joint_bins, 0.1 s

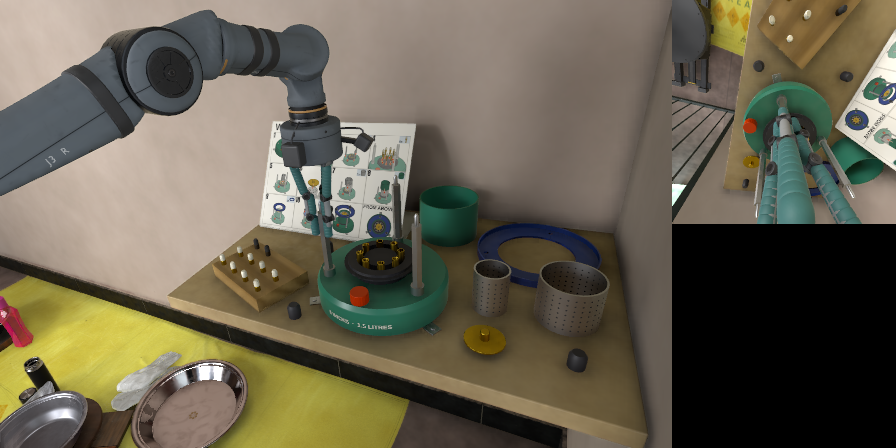R joints -32 47 64 39 -27 92 167, 684 -45 170, 0 0 -100, 48 87 0, 14. Torso joints 813. Base. Camera 119 -401 523, 77 45 -46, 45 -89 -11

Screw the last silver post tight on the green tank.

128 128 128 128 128 128 128 51 128 128 128 128
